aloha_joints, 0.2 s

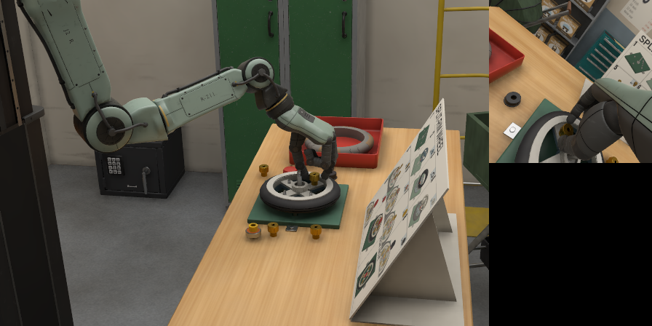R joints -53 7 96 -24 -74 40, 453 391 72, 1 0 -100, 97 24 0, 14, tips 20 33 149, 21 79 150, 7 53 90, -13 48 80. Torso joints 828. Camera 1049 -1080 804, -42 81 -41, 89 45 -5
[-0.929, 0.123, 1.668, -0.414, -1.286, 0.696, 0.12, 0.020, 0.033, 0.149, 0.021, 0.079, 0.150, 0.007, 0.053, 0.090, -0.013, 0.048, 0.080, 0.828]

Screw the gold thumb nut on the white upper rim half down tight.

[-0.928, 0.122, 1.669, -0.415, -1.286, 0.701, 0.12, 0.020, 0.035, 0.149, 0.020, 0.079, 0.150, 0.007, 0.053, 0.090, -0.013, 0.048, 0.080, 0.828]
